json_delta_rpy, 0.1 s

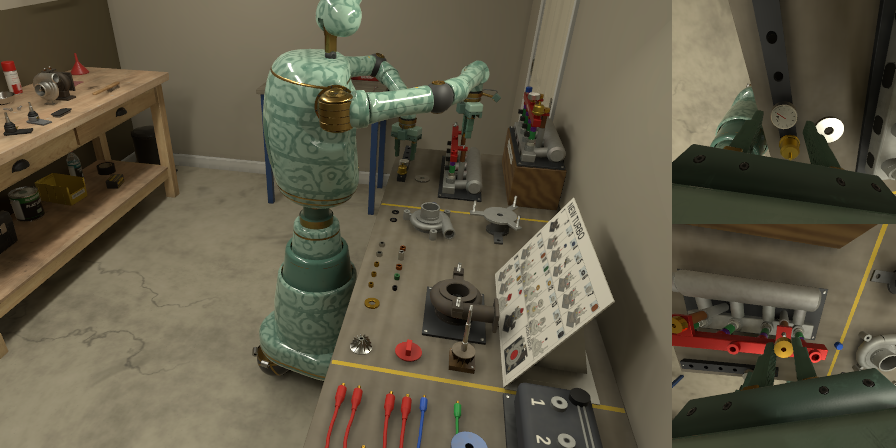R 544 43 212, -1 -1 -100, 5 -100 0, 24. L 362 198 70, 0 0 -100, 77 -63 0, 56. Base. Camera -70 -1654 851, 7 86 -50, 100 -8 0

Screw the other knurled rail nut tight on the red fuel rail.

{"right": {"position": {"x": -0.7, "y": 0.2, "z": -6.9}, "grip": 0.01}}
